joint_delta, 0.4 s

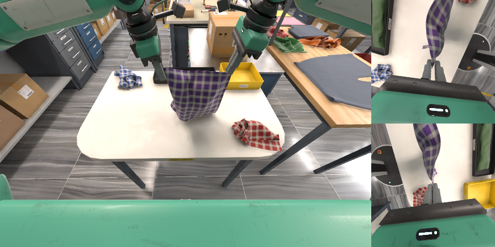R joints 113 44 -88 109 111 -87 -25, 527 -141 254, 10 21 -97, 99 4 11, 2. L joints 110 35 -86 110 107 -87 -6, 515 73 243, 11 -19 -98, -99 -14 -9, 10. Torso joints 524. Base. Head 0 52. Camera 130 -1 488, 61 0 -79, 0 -100 0

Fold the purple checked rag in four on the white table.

R533480516531523513586498 L513559531537514480437496 T501
